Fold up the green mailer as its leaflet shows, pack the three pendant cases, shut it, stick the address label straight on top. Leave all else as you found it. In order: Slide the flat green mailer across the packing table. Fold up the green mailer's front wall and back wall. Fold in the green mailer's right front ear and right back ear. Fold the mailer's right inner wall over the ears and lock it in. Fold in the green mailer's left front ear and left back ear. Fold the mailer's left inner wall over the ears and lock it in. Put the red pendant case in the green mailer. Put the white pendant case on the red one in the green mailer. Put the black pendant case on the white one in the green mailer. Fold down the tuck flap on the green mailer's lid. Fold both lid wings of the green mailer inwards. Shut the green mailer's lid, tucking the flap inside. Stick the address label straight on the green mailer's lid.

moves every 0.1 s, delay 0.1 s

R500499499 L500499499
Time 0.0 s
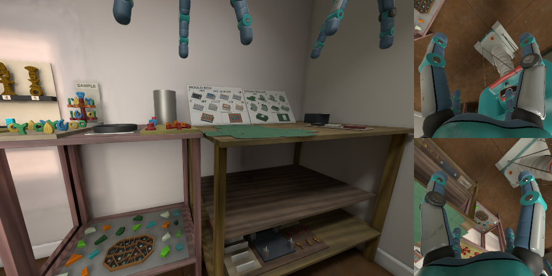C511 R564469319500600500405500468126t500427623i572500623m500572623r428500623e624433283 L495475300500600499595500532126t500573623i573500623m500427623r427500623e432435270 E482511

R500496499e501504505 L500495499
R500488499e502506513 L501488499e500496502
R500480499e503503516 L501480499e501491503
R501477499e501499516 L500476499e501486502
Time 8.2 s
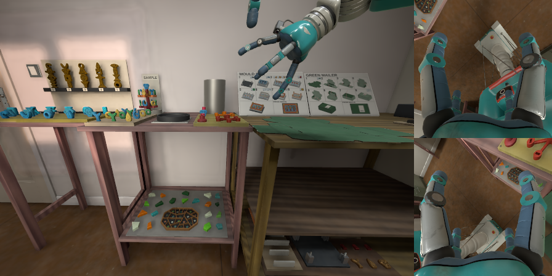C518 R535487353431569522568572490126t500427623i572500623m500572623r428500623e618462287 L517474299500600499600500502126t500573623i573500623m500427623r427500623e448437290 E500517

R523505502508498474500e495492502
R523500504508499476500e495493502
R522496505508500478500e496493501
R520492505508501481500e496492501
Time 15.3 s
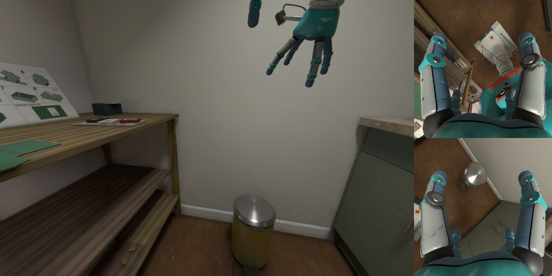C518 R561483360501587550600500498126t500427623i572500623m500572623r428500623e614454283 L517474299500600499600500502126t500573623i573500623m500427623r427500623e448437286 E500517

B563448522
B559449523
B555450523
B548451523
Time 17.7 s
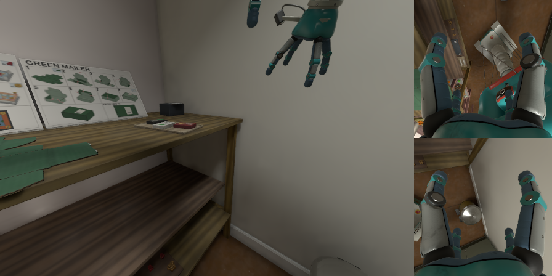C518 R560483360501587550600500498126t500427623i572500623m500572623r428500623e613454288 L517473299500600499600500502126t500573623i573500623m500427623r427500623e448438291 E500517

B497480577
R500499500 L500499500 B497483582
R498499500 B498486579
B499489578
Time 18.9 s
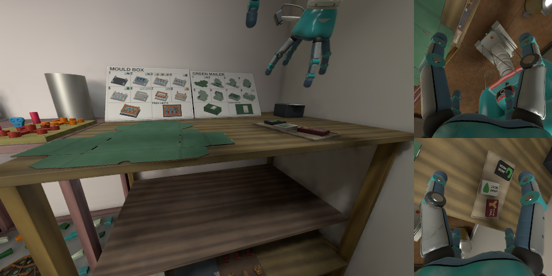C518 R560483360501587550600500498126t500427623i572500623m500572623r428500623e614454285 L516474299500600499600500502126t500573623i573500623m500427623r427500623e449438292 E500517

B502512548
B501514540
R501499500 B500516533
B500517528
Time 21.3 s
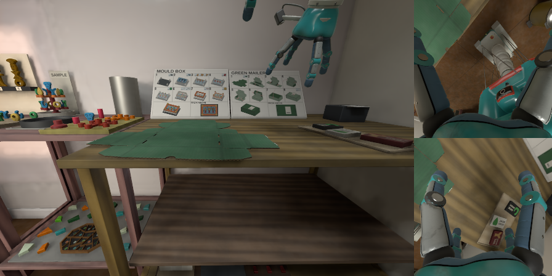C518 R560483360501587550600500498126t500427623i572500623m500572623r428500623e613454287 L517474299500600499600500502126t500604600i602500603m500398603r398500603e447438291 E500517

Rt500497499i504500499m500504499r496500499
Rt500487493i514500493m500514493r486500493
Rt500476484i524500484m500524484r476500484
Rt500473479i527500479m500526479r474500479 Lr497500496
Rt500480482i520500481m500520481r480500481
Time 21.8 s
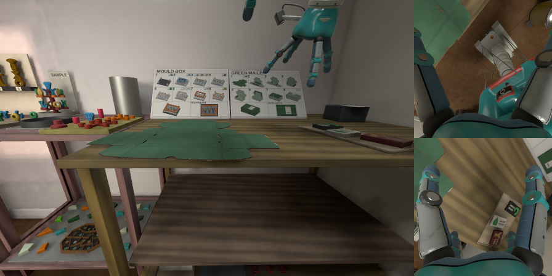C518 R560483360501587550600500498126t500415616i585500617m500585617r415500617e613454287 L517474299500600499600500502126t500604600i602500603m500398603r398500603e447438291 E500517

Rt500490490
hold
hold
R499499500t500500499i502500498m500502497r498500497 L495500504501500500500t500500501i502500498m500498498r498500498
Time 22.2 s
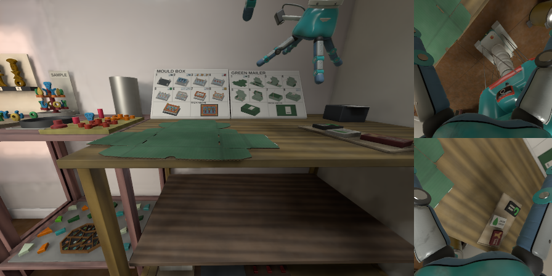C518 R560483360501587550600500498126t500396601i603500602m500601603r399500603e613454287 L517474299500600499600500502126t500604600i602500603m500398603r398500603e447438291 E500517

R497501501t500503503i500500501m500501500r499500500 L489502510502500500500t500498503i499500501m500501501r501500501
R494502502i498500502m500499501r501500501 L483504516503500500500i500500499m500500499r500500499
R492503503t500504503i497500503m500498501r502500501 L480506520504500500500t500498503i497500503m500503503r503500503
R492503503t500505503m500495504r505500504 L478506521505500500500t500489509i485500512m500515512r515500512
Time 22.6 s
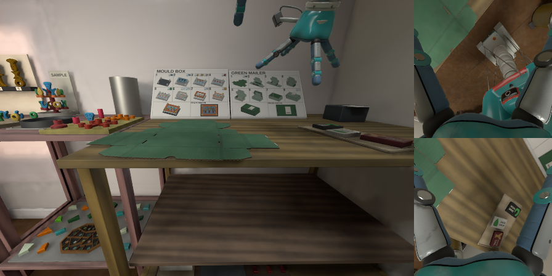C518 R559484360501587550600500499126t500400604i601500603m500601603r399500603e612454288 L512475303500600501600500502126t500602602i600500604m500400604r400500604e443438292 E500517

R492503503t500505502i496500503m500494504r506500504 L477506521505500500500t500494504i494500504m500506504r506500504
R492503503i495500503m500495503r505500503 L477505521505500500500t500493504
R492503503t500492492i497500502m500495504r505500504 L478506521504500500500i498500500m500502500r502500500
R492503504500501500500t500488489i500500499m500495503r505500503 L478506522504500500500t500493505i496500502m500504502r504500502
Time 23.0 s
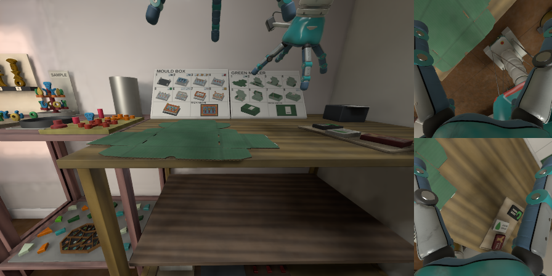C518 R555486362501587550600500498126t500407610i594500611m500592610r408500610e609455290 L502478313500600509600500502126t500594609i591500612m500409612r409500612e434441294 E500517

R492503504t500501501i506500495m500491506r509500506 L478506522505500500500t500495503i487500508m500513508r513500508
R491503503t500504502i512500488m500498501r502500501 L477506521505500500500t500497502i497500502m500503502r503500502
R492503503t500511509i502500497m500495504r505500504 L478505520504500500500t500492506i496500503m500504503r504500503
R492503503t500509507i497500501m500496503r504500503 L478505521504500500500t500492506i497500502m500503502r503500502
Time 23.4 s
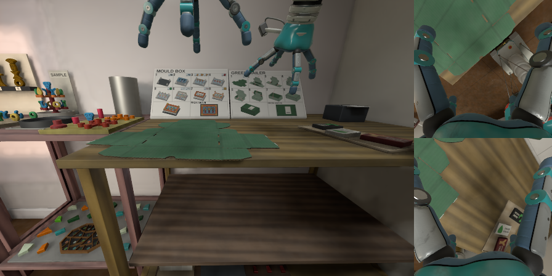C518 R552488364501587549600500498126t500402606i593500612m500586615r414500615e606456293 L494481322500599514600500502126t500588613i584500616m500416616r416500616e425443294 E500517

R492503503t500509507i497500501m500491506r509500506 L478506522505500500500t500490507i493500505m500507505r507500505
R492503503t500508505i501500498m500494504r506500504 L478507521505500501500t500495503i491500505m500509505r509500505
R492503503t500513508i503500496m500494503r506500503 L478506521505500500500t500485505i475500508m500525508r525500508
R492503503t500513508i503500496m500494503r506500503 L478505521505500500500t500498501i496500502m500504502r504500502
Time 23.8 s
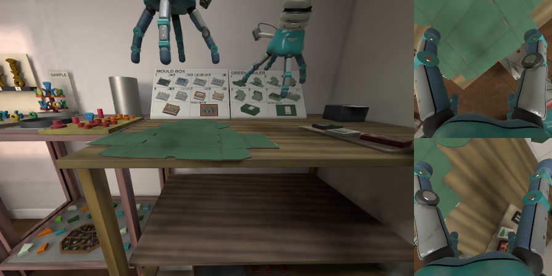C518 R548490366501587550600500497126t500414615i590500614m500579619r421500619e603457294 L483485332499598521600500502126t500578620i578500620m500422620r422500620e417446294 E500517

R492503504t500511506i506500494m500491503r509500503 L477505521504500500500t500497502i498500501m500502501r502500501
R492503504t500509503i515500486m500491503r509500503 L478506521504500500500t500497500i498500500m500502500r502500500
R493503503t500507501m500494501r506500501 L478506522505500500500t500494501i480500503m500520503r520500503
R492503503m500494500r506500500 L478506522505500500500t500501500i497500500m500503500r503500500
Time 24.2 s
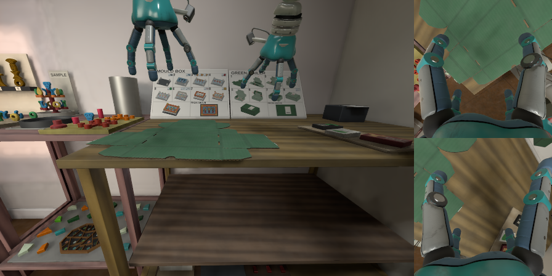C518 R544492368501587550600500498126t500429623i594500611m500571623r429500623e599458296 L473488342499596527600500502126t500571623i569500623m500431623r431500623e410449293 E500517

R492503503t500502500m500495500r505500500 L478506521504500500500t500496500i499500499m500501499r501500499
R492503503t500502500m500495500r505500500 L478505521504500500500t500495500i501500498m500499498r499500498
R492503503t500503500m500495500r505500500 L478505521505500500500t500488500
R492503504501501500500t500509499m500495500r505500500 L478506521505500500500t500490499i497500499m500503499r503500499
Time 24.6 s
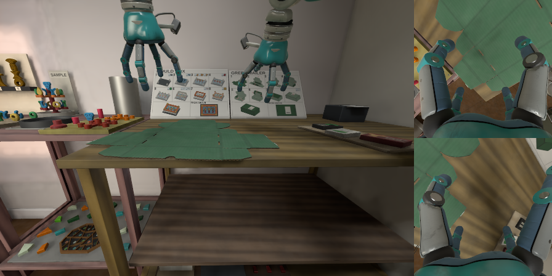C518 R541494370501587550600500498117t500434624i602500602m500564623r436500623e596459298 L463491352499594534600500502114t500566623i561500624m500439624r439500624e405452293 E500517

R492504504t500510499m500492500r508500500 L478506521505500500500t500493500i496500500m500504500r504500500
R492504504t500509500m500495500r505500500 L478506521505500500500t500493500i495500500m500505500r505500500
R492505503t500507500m500492500r508500500 L478506521505500500500t500493500i491500500m500509500r509500500
R492506504t500506500m500495500r505500500 L477506522505500500500t500493500i495500500m500505500r505500500
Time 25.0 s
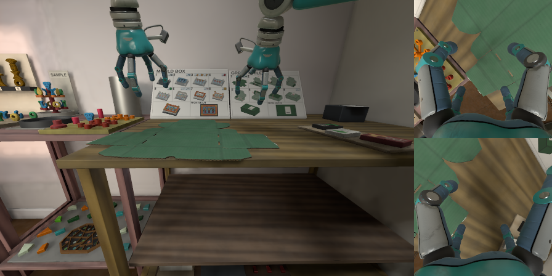C518 R537497372501587550600500497099t500444623i602500602m500556623r444500623e592460299 L453494362500592540600500502098t500555623i557500623m500443623r443500623e401455292 E500517

R493506504t500506500m500492500r508500500 L478506521504500500500t500494500i492500500m500508500r508500500
R492507505t500506500m500495500r505500500 L478508522504500501500t500495500i495500500m500505500r505500500
R492510506t500506500m500492500r508500500 L479512523505500500500t500495500i492500500m500508500r508500500
R492519508t500506500m500495500r505500500 L483523524504500500500t500494500i495500500m500505500r505500500
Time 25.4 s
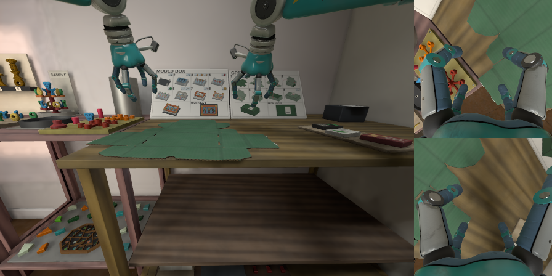C518 R534499374502587550600500497086t500451623i603500602m500550623r450500623e588462301 L444498370499589545600500502084t500547623i549500623m500451623r451500623e398459291 E500517

R494525510t500506500m500495500r505500500 L488531523503500500500t500499500i495500500m500505500r505500500
R497526510t500504500m500495500r505500500 L495530518t500497500i495500500m500505500r505500500
R499521508t500509499i492500508m500484498r516500498 L499522510t500485497i478500495m500522495r522500495
R500511503t500501500i499500501m500498500r502500500 L501510503t500495499i493500499m500507499r507500499
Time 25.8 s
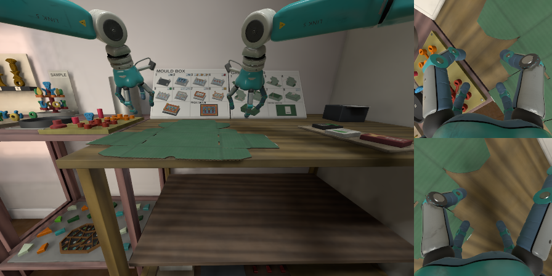C518 R531510378502587550600500497071t500459623i603500602m500543623r457500623e583467302 L437510381499587550600500502072t500543623i542500623m500458623r458500623e399466293 E500517

R500502500500500500500i492500506 Lt500503501i504500501m500496501r496500501
Ri495500503m500505501r495500501 Lt500507501i510500502m500490502r490500502
Rt500498500i496500502
Ri500500499
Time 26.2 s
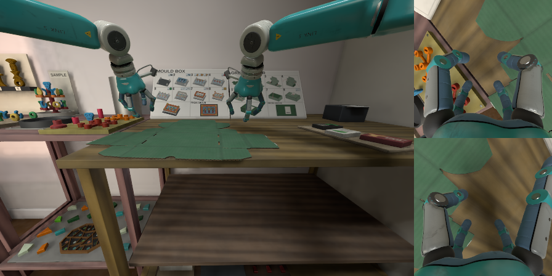C518 R531513380502587550600500497066t500460623i593500611m500540623r460500623e582469303 L437513382499587550600500502064t500539623i538500623m500462623r462500623e400468294 E500517

Ri502500497
Rt500507499i507500494m500490498r510500498
Rt500500501i514500487m500501500r499500500 L500497498
Rt500498500i505500495m500502500r498500500
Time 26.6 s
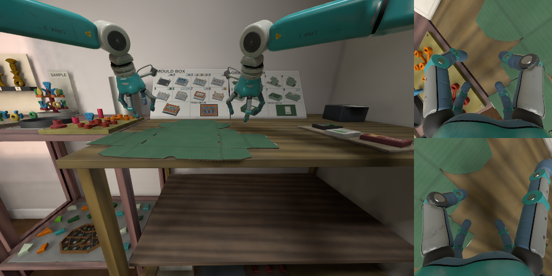C518 R531513380502587550600500497064t500461623i591500613m500538623r462500623e582469303 L437513382499587550600500502068t500540623i540500623m500460623r460500623e400468294 E500517

Ri496500501 L500497499
Ri494500503
Ri494500503
Ri490500506
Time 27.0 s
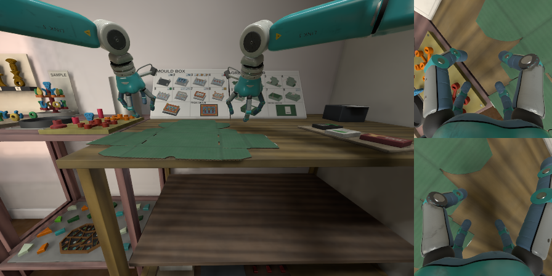C518 R531513380502587550600500497068t500459623i592500611m500540623r460500623e582469303 L437513382499587550600500502068t500540623i540500623m500460623r460500623e400468294 E500517

Ri488500508
Ri488500508
Ri489500507
Ri489500505
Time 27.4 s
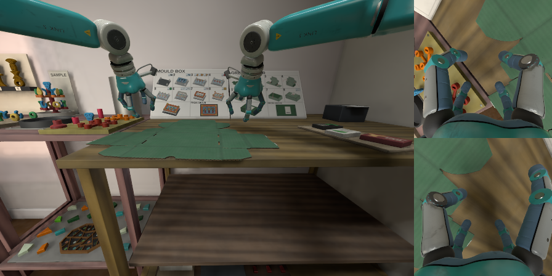C518 R531513380502587550600500497068t500459623i581500618m500540623r460500623e582469303 L437513382499587550600500502068t500540623i540500623m500460623r460500623e400468294 E500517

Ri488500503
Ri489500501
Ri487500500
Ri488500500
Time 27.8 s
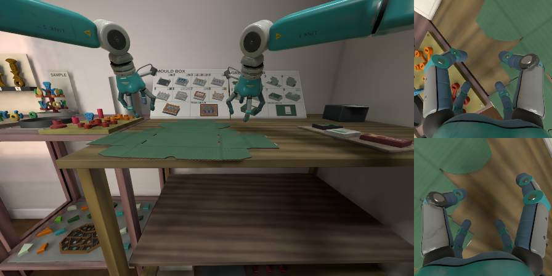C518 R531513380502587550600500497068t500459623i567500623m500540623r460500623e582469303 L437513382499587550600500502068t500540623i540500623m500460623r460500623e400468294 E500517

Ri488500500
Ri487500500
Ri488500500
R500501499t500503500i494500501m500496500r504500500 L500501499
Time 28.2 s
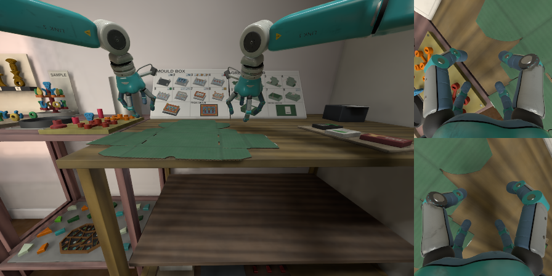C518 R531513380502587550600500497068t500459623i554500623m500540623r460500623e582469303 L437513382499587550600500502068t500540623i540500623m500460623r460500623e400468294 E500517

R499507499t500518496i478500497m500476494r524500494 L500507499
R499514499t500500501i495500500m500501500r499500500 L499515499
R499520499t500495501 L498522499
R499520499i505500501 L498523499500501500500
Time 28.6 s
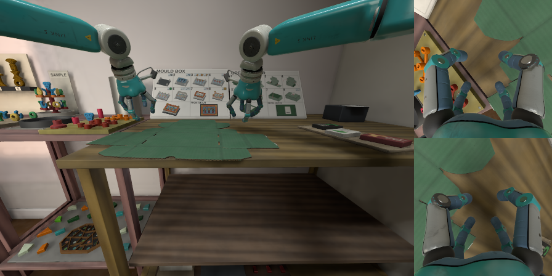C518 R531517380502587550600500497046t500469622i536500622m500528621r472500621e582471303 L437516382499587550600500502068t500540623i540500623m500460623r460500623e400469294 E500517

R499514499 L499516499
R500509499 L500510499
R500505499 L501506499
R500505500r497500501 L500503500
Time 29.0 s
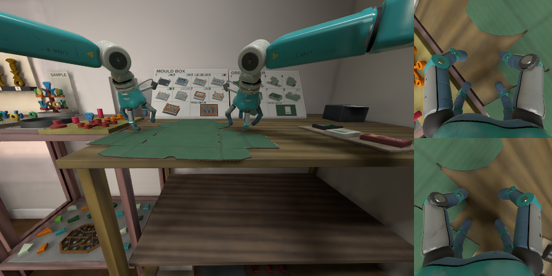C518 R531523380502587550600500497067t500460623i540500623m500540623r462500622e582474303 L437525382500587550600500501068t500540623i540500623m500460623r460500623e399474294 E500517

hold
Rr494500502 L499501500
Rr493500502
Rr492500502 Lr498500501
R498503499t500501500i499500500m500499500r493500503 L502501499
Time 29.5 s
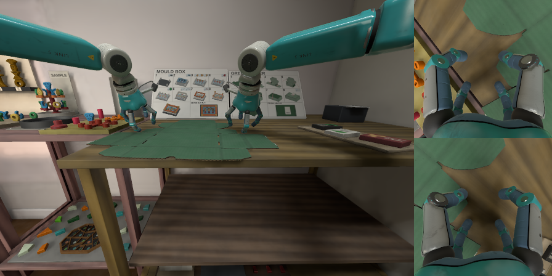C517 R531524380501587549600500497067t500460623i540500623m500540623r463500622e582475303 L437526382500587550600500501068t500540623i540500623m500460623r461500623e399474294 E500517

R493504494r492500503 L506502494r497500501
R491503489503498500500r491500503 L511502487501502500500r496500501
R496501484507493500500r487500503 L514501481504506500500r494500501
R504500480511489500500r485500503 L514500477506510500500r492500501
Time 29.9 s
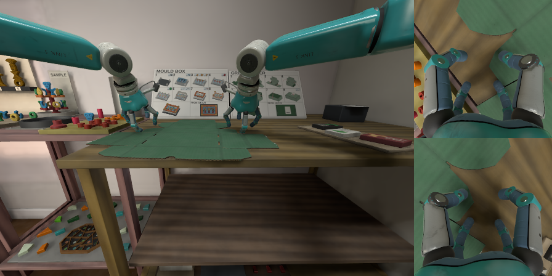C518 R529524377501586551600500498066t500460623i540500623m500540623r468500622e583475303 L439526380500586550600500500068t500540623i540500623m500460623r464500623e398474293 E500517

R509500478512487500500r483500502 L514499475507512499500r490500501
R510500478512487501500r483500501 L515500475507512498500r489500501
R510501478512487502500r482500501 L514500476506512498500r488500501
R511502477510487502500r482500500 L515501475505512499500r487500501e485498490
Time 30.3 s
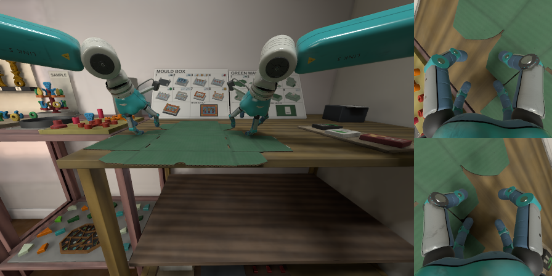C518 R531522369488574566598500518066t500460623i540500623m500540623r465500624e598474299 L446525370511580559598500482068t500540623i540500623m500460623r464500623e390474289 E500517

R512503476508485502500r481500500 L516501472504513499500r486500501
R513504476505484501500 L517501471503514499500r485500501
R513505476502484500500r480500499 L518502471501514499500r485500501
R512505478500485500500r479500499 L516503473500513499500
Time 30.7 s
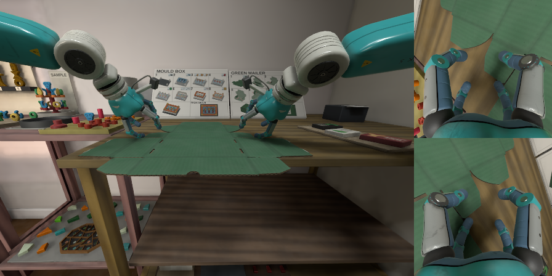C518 R535521359471567569592500539066t500460623i540500623m500540623r465500624e613475292 L453524359523576560593501463068t500540623i540500623m500460623r462500623e384472285 E500517

R510505482499488500500r478500499 L513503479499510499500r485500500
R508500489499493500500r478500499 L508498486499506499500
R507490496499497500500r477500499 L502488494r485500500
R507483500496499502500e504484495 L496479494500501497500t500498500i496500500m500504500r502500500e498496498
